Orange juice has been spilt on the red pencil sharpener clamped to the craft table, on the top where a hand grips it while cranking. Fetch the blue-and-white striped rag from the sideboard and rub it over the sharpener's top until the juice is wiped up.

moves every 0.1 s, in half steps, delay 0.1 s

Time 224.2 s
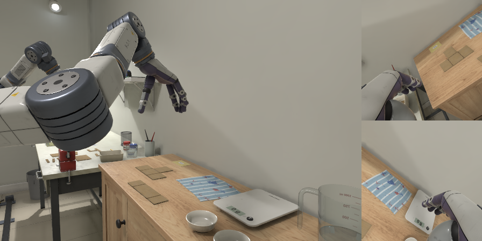C507 R489514428500600500584500554096t515488623i521606624m504606625r487607622l472604602e463509343 L389517508500600500416500446096t515512623i521394624m504394625r487393622l472396602e304506532

hold
B500497495
B500489483
B500477467
B500466452
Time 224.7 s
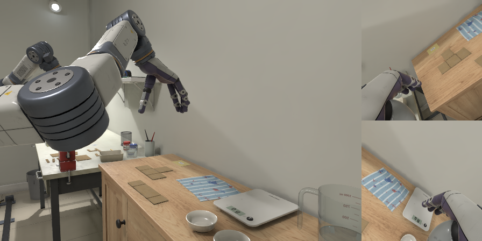C507 R491514418500600499587500550096t515488623i521606624m504606625r487607622l472604602e463509333 L396517503501600499413500450096t515512623i521394624m504394625r487393622l472396602e313506530

B502457440
B504451431
B506450428
B508452429
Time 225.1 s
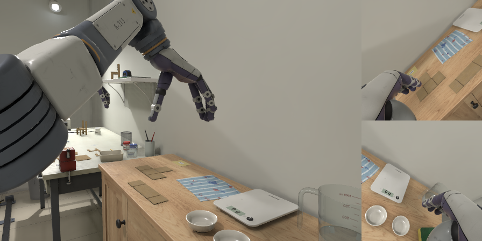C507 R507515364500600500595500530096t515488623i521606624m504606625r487607622l472604602e460509294 L432517468500600500405500470096t515512623i521394624m504394625r487393622l472396602e350506515

B510456435
B511463444
B509473458
B506484475
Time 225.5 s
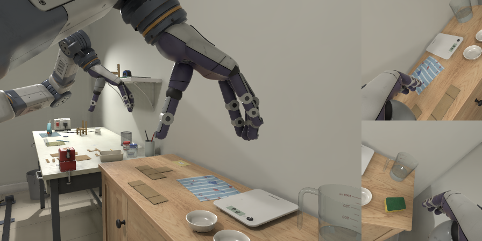C507 R512515329500600501599500517096t515488623i521606624m504606625r487607622l472604602e454509262 L452516443500600500401500483096t515512623i521394624m504394625r487393622l472396602e382506499

B503494490
hold
hold
hold
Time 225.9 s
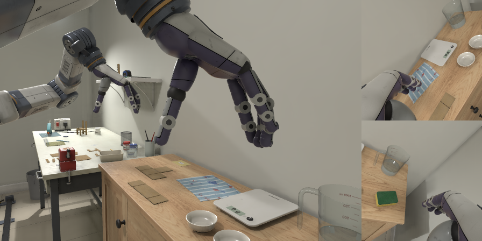C507 R511514327500600500599500515096t515488623i521606624m504606625r487607622l472604602e454509260 L454517441500600500401500485096t515512623i521394624m504394625r487393622l472396602e385506497

hold
hold
hold
hold
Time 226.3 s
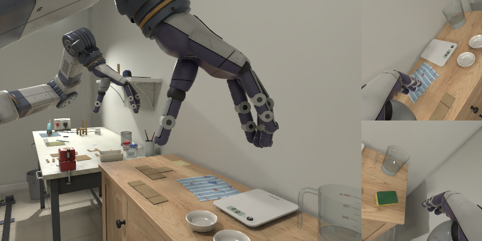C507 R512514326500600500599500515096t515488623i521606624m504606625r487607622l472604602e454509260 L454517441500600500401500485096t515512623i521394624m504394625r487393622l472396602e385506497

L517508509500498500500t500498500i500501500r500502500l500501501
L539518520500496500500t500491502i500504501m500503500r500505500l500503502
L565530533500494500500i500506501m500505500r500504500
L582538542500492500500t500496501i500505501m500505500r500505500l500503501
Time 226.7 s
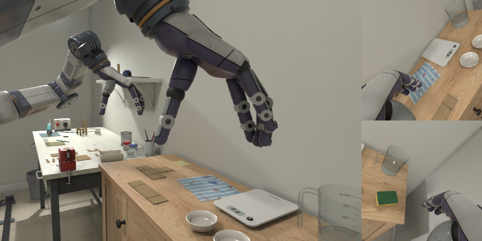C507 R512514326500600500599500515096t515488623i521606624m504606625r487607622l472604602e454509259 L461520444500600500402500483093t515505625i521398625m504396625r488397622l472398604e387508497

L591544548500490500500m500505500l500503502
L592546550500488498500t500494501i500503501m500501500r500506500l500504502
L596546551500488498500t500497500i500504500m500504500l500499500e532508490
L596546551500488498500t500491501i500505501r500505500l500504502
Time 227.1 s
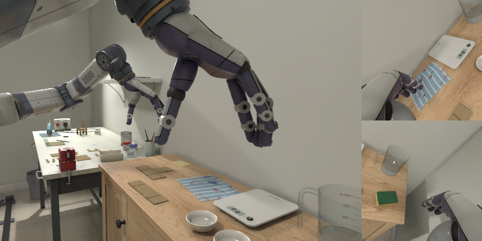C507 R512514326500600500599500515096t515488623i521606624m504606625r487607622l472604602e454509260 L479529454499600499403499475084t515501625i521403626m504400625r488403622l472401605e394511495

L594548550500490498500t500478501i500511501m500507500
L595552548500490498500t500499499i500502499r500505500
L593554548502490498500m500505500l501504502
L591558548502490498500t500508498i500498499m500505500r500504500l501504502
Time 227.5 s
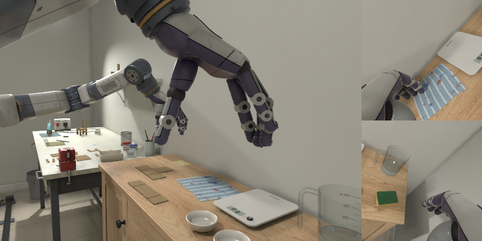C507 R512514326500600500599500515096t515488623i521606624m504606625r487607622l472604602e454509260 L498539464499600500405499469071t515494625i521409626m504407625r488408622l472405607e403513492

L587562545500492498500t500499500i500501500m500502500
L585566545500492498500t500484500i500509501m500504500r500502500l500502501
L585570545500492498500t500495500i500503500m500502500e549518468
L581572544500494498500t500487499i500507500m500505500
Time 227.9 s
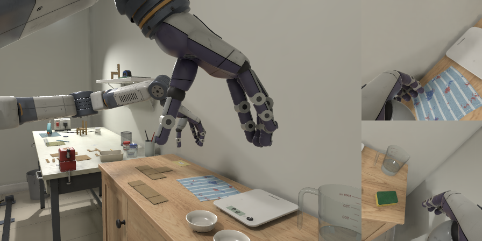C507 R512514326500600500599500515096t515488623i521606624m504606625r487607622l472604602e454508259 L515552473499600500407499464059t515487625i521414626m504412625r488411622l473410609e413518486

L576572539500494498500t500508499i500498499m499500500
L567570533t500508500m500499500
L552556526502496498500
L535538519
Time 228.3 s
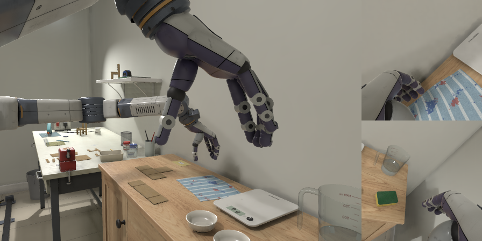C507 R512515326500600500599500515096t515488623i521606624m504606625r487607622l472604602e454508259 L529566480499600500408499461066t515493625i521412625m504412625r488411622l472409609e424522477

L519518510
hold
hold
hold
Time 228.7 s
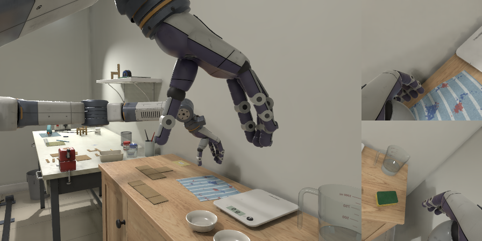C507 R512514326500600500599500515096t515488623i521606624m504606625r487607622l472604602e454508259 L531568481500600500408500460068t515494625i521412625m504412625r488411622l472409609e426523475

hold
L502520498
L505542497
L505568493
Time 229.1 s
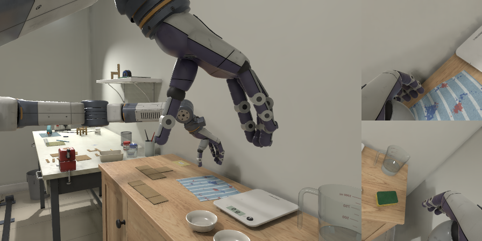C507 R512514326500600500599500515096t515488623i521606624m504606625r487607622l472604602e454508259 L531572481500600500408500460068t515494625i521412625m504412625r488411622l472409609e426525475

L505580495
L501580496e501532494
L500564498e499520496
L500546498
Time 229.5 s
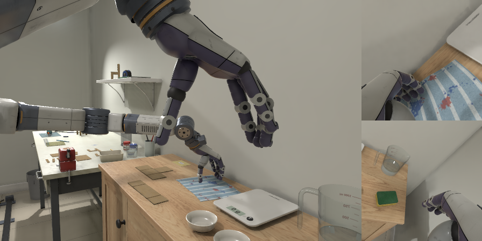C507 R512515326500600500599500515096t515488623i521606624m504606625r487607622l472604602e454509259 L532587480500600500408500460068t515494625i521412625m504412625r488411622l472409609e427531473

L500534498
L500522500
hold
hold
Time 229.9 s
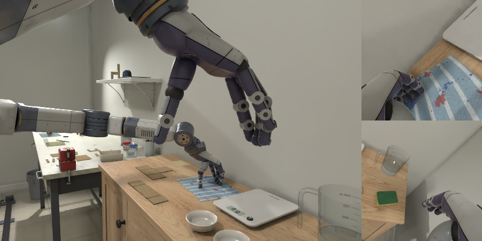C507 R511514326500600500599500515096t515488623i521606624m504606625r487607622l472604602e454509259 L532589480500600500408500460068t515495625i521412625m504412625r488411622l472409609e427532472

hold
hold
L498514502
L498512502t501494500i500507501m500506501r500506500l500505501
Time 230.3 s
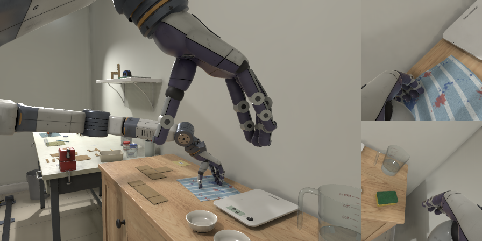C507 R511514326500600500599500515096t515488623i521606624m504606625r487607622l472604602e454509259 L532589480500600500408500460068t515495625i521412625m504412625r488411622l472409609e427532472

Lt500489500i500513501m500512501r500512500l500512501
Lt500489500i500512500r500512500l500511500
Lt500489500i500511500m500512500r500512500l500509499
Lt500490500i500513500m500513500r500512500l500509499
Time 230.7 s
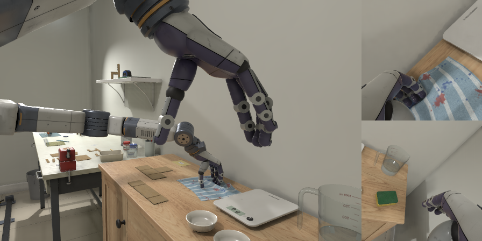C507 R511514326500600500599500515096t515488623i521606624m504606625r487607622l472604602e454509259 L532589480501600500408501460048t515487625i521424626m504424626r488424622l473422609e427532473

Lt500490500i500513500m500513500r500512500l500512500
Lt501489500i500514500m500513500r500512500l500512500
Lt501489500i500508500m500506500r500505500l500505500
L498514502t501488499i500505499m500504499r500504500l500505500
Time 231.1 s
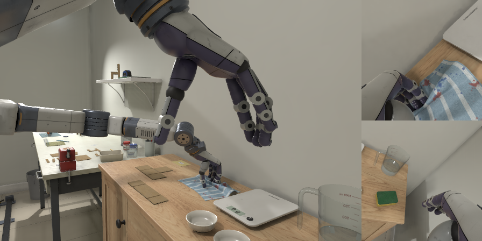C507 R511514326500600500599500515096t515488623i521606624m504606625r487607622l472604602e454509259 L532589480501600500408501460022t515476625i521438626m504439626r488438622l472435609e427532473

Lt501491498i500508498m500504499r500508500l500509500
Lt502476491i499517494m500509496r500509500l500510500
Lt504465483i499523491m501513495
Lt504468483i499519491m501511496r500504500l500504500
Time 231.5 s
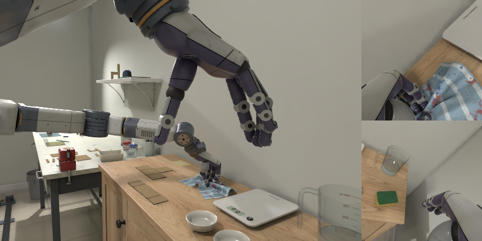C507 R512514326500600500599500515096t515488623i521606624m504606625r487607622l472604602e454509259 L532589480500600500408500460000t515462621i519447623m504446623r488446622l472444609e427532473

Lt505469483i500519491m501509497r500503500
Lt506467481i501521490m500509496r500503500l500503500
Lt505466481i500522490m500510496r500503500l501503500
Li498523490m500510496r500503500l501504500
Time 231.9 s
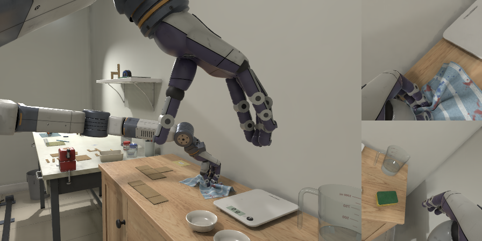C507 R511514326500600500599500515096t515488623i521606624m504606625r487607622l472604602e454509260 L532589480501600500408501460000t516461622i521448624m504450623r488450622l472448609e427532473

Lt505465480i498524489m501510496r500503500
Lt505463479i498525488m501511495
Li498525488l500501500
Lt505461478i498525487m499511495
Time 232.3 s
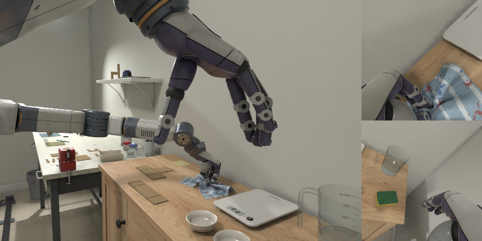C507 R511514326500600500599500515096t515488623i521606624m504606625r487607622l472604602e454509260 L532589480501600500408501460000t517463623i521449625m507451624r488453622l473451609e427532473

Li497526487
Lt505460477
Lt505459476i497527486m500511494
hold
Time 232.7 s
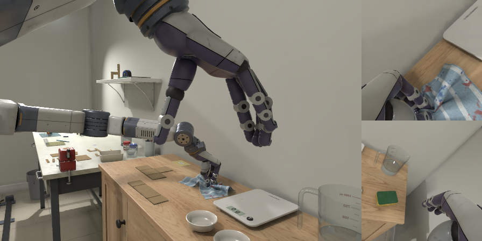C507 R511514326500600500599500515096t515488623i521606624m504606625r487607622l472604602e454509259 L532589480501600500408501460000t517463623i521450626m505453624r488453622l473451609e427532473

Lt505458476m501511495
hold
Lm500511494
L500508500t505457475i496527485m502511494
